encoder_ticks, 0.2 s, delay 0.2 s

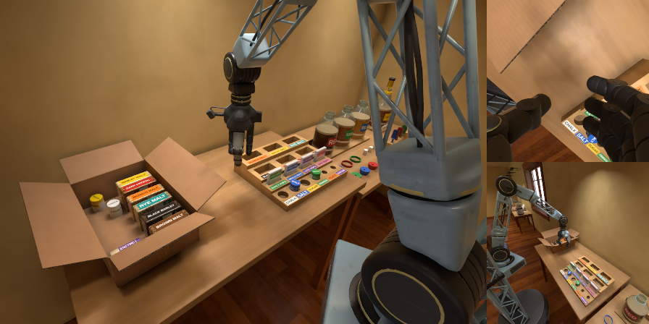R joints 26 19 -12 114 4 48 31, 519 -335 227, -1 0 -100, 33 -94 0, 43, tips 0 -34 176, 30 32 178, 0 32 178, -30 33 178. Torso joints 504. Base. Camera 231 338 667, 32 -78 -54, -91 -40 5
2343,2265,1914,3340,2098,2598,2398,43,0,-34,176,30,32,178,0,32,178,-30,33,178,504,0,0,2048

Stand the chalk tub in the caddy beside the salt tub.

2387,2272,2047,3306,2049,2619,2002,43,0,-34,176,30,32,178,0,32,178,-30,33,178,503,0,0,2048
